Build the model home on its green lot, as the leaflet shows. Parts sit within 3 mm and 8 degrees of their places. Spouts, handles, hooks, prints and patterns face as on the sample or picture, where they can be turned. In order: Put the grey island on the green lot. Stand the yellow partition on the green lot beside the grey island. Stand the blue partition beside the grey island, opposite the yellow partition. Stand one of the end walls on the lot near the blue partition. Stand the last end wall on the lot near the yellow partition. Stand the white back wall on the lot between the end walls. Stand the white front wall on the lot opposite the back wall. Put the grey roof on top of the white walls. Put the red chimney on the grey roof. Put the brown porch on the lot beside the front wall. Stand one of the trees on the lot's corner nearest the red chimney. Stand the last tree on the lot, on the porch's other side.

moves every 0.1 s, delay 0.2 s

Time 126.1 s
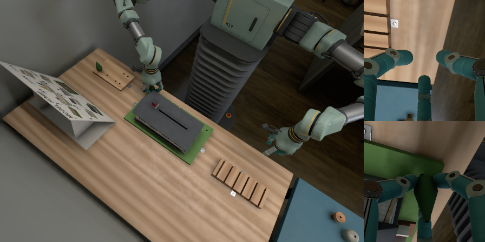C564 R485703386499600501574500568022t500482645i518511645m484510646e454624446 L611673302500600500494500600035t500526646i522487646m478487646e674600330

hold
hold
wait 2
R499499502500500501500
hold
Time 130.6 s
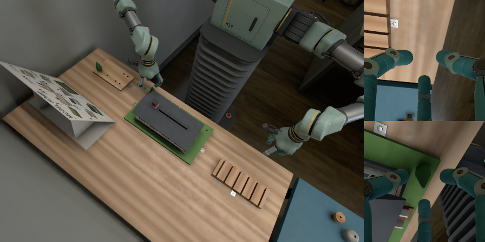C564 R481690387501600502565498576046t500469647i527515647m473516647e453616449 L611673302500600500494500600035t500526646i522487646m478487646e675600330

R432499533499450500500
R431499534499449500500
R430499534499448500500
R430499534499448500500
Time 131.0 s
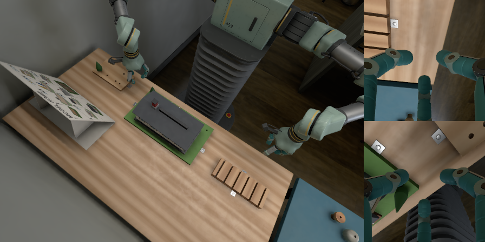C564 R463690395501600501525499597046t500469647i527515647m473516647e451612462 L611673302500600500494500600035t500526646i522487646m478487646e675600330

R430500533499447500500
R430501533499448500500
R432504533499449500500
R435506532499451501500
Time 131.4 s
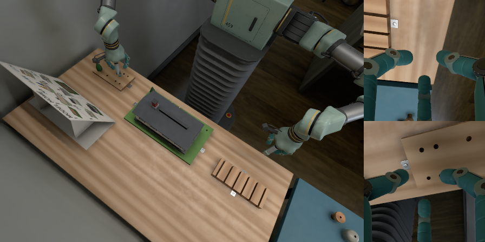C564 R441690405501600501472500596046t500469647i527515647m473516647e451611472 L611673302500600500494500600035t500526646i522487646m478487646e674600330

R444507528499457501500
R454507523500465501500e500503492
R469506516500475501500
R482504509500485501500
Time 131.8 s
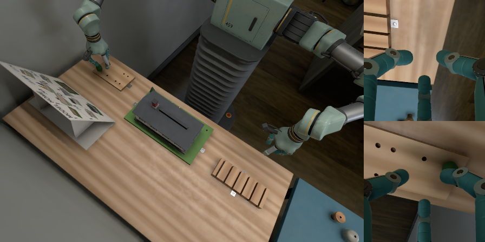C564 R421692415501600500429501570046t500469647i527515647m473516647e451611475 L611673302500600500494500600035t500526646i522487646m478487646e674600330

hold
R497500502
R500499501500499500500
hold
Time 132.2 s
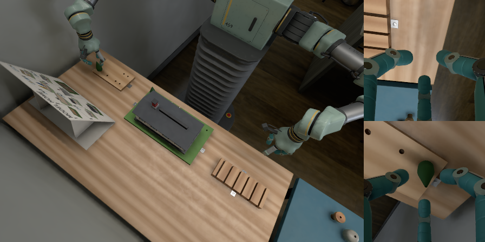C564 R412694418500600500415500553046t500469647i527515647m473516647e451612474 L610673302500600500494500600035t500526646i522487646m478487646e674600330

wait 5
R502498501
hold
hold
hold
R501502501
